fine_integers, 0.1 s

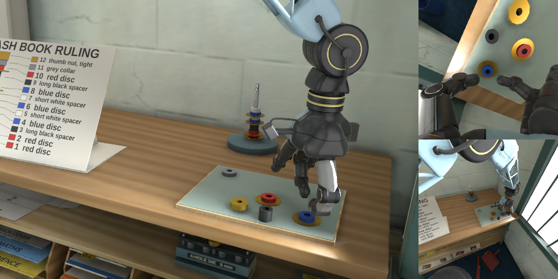R 573 -630 46, 3 4 -100, 68 74 4, 33, tips 0 -29 158, 30 125 157, 0 27 161, -30 125 157. Base. Camera -73 -927 385, 73 61 -32, 65 -76 5
57320,-62992,4617,11356,29150,664,3343,0,-2927,15770,3034,12470,15702,0,2746,16052,-3034,12462,15707,0,0,0

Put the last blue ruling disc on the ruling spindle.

57327,-63022,4389,11324,29144,588,3395,0,-3018,15785,3034,12383,15754,0,2757,16043,-3034,12376,15759,-2,-1,-3
